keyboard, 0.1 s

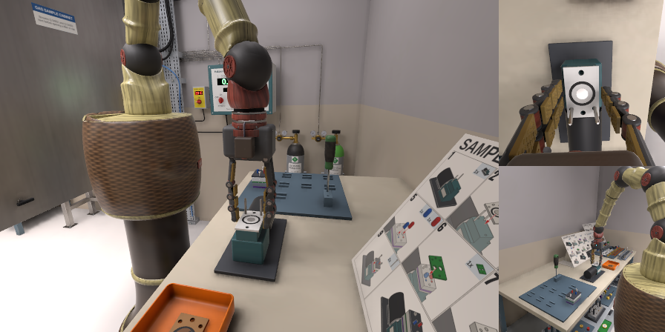R -3 233 458, -1 100 1, -97 -1 24, 56. Camera 336, -1 28 96, 100 3 0

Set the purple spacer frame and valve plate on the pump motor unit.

> r1 z2
